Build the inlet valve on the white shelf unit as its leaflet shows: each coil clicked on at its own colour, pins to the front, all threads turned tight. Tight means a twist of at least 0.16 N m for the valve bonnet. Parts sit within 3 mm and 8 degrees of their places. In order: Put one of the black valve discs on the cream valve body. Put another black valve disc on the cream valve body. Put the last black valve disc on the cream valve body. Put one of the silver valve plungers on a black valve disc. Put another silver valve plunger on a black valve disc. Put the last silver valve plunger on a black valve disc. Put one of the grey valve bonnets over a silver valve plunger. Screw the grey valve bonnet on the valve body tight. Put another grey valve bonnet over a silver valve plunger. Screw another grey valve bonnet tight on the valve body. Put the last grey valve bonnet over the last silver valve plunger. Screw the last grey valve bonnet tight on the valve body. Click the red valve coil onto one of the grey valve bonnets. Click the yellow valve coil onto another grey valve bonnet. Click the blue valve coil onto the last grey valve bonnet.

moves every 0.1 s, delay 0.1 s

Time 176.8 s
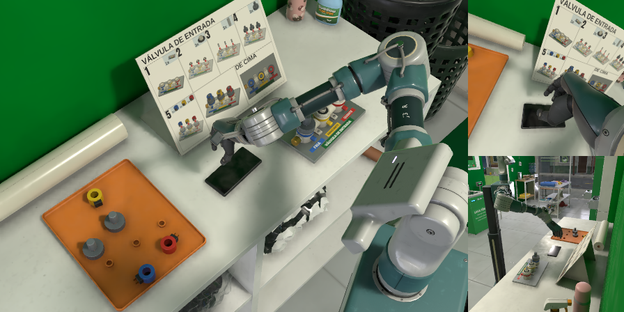C555 R490781451482598489449500586020t515522624i515571626m506543574r490540566l479540559e587704455

R460503477502480498500
R459501477502480498500
R460501476502481498500
R461502476503481498500
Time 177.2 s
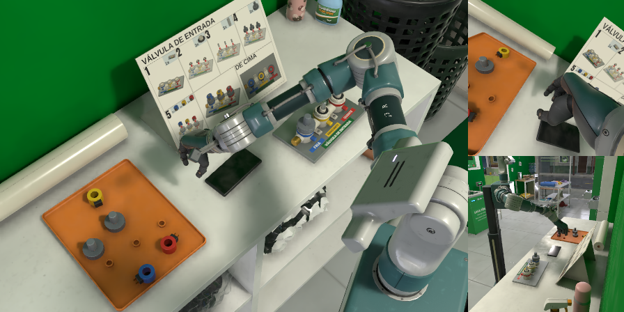C555 R473782441489599487427501568020t515522624i515571626m506543574r490540566l479540559e570703455

R461502477503481498500e457494493
R460502477503481499500e458493491
R459501476503481499500
R460502476504481499500
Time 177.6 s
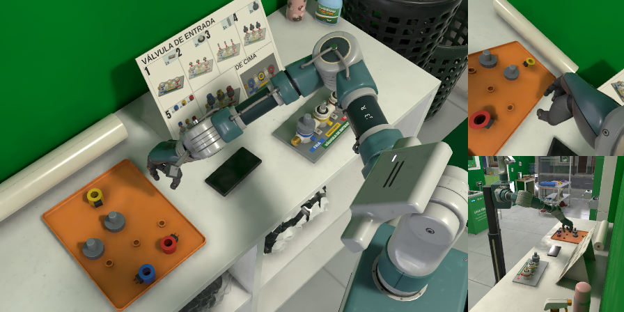C555 R456784432495599489411501545020t515522624i515571626m506543574r490540566l479540559e553701451

R460502476504480500500
R461502476503480500500
R461502476503481500500e459498479
R461502476504482500500e462502478
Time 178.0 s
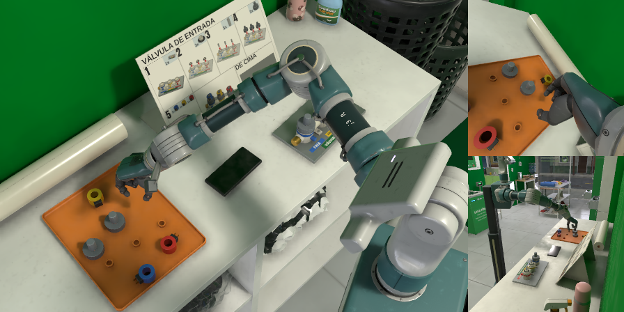C555 R440785423499600493402501518020t515522624i515571626m506543574r490540566l479540559e536700443

R462501477504482501500e465508478
R467502479503483501500
R470501482503485501500
R475502484503487500500
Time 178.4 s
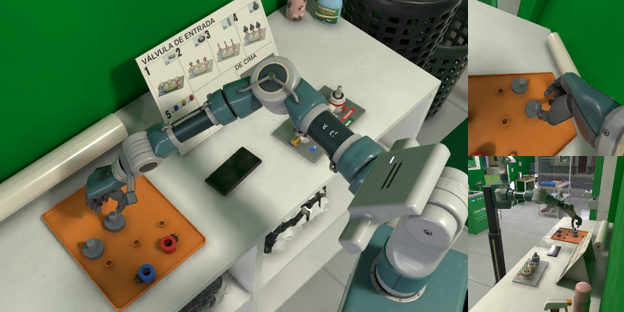C555 R425786414500600497400500495020t515522624i515572626m506543574r490540566l479540559e523704435

R478501486502489501500
R483501488502491501500
R487500491502493501500
R491500492501495501500
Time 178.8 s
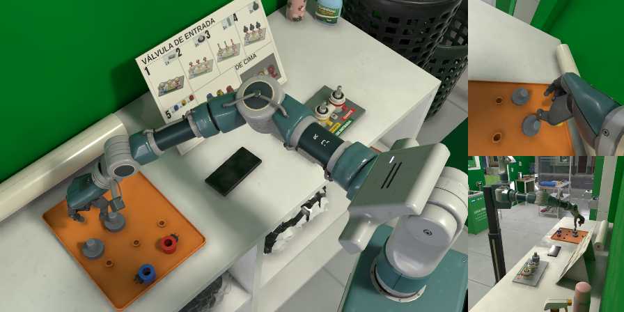C555 R417787410500600500402500481020t515522624i515572626m506543574r490540566l479540559e517710429

R494500494501497501500
hold
hold
R501499499500500500500
